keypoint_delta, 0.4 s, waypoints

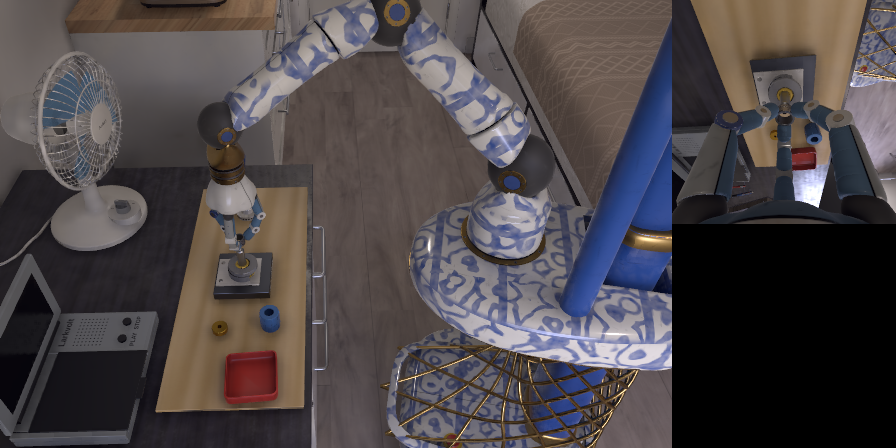R -193 786 799, -1 100 -1, 84 0 -55, 18, tips 0 -16 147, 15 9 146, -15 9 147. Base. Camera 911, -1 69 73, 100 1 0

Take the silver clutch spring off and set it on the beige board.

R476482575514501495489501511t500507497i493497497m509494496 B500500500
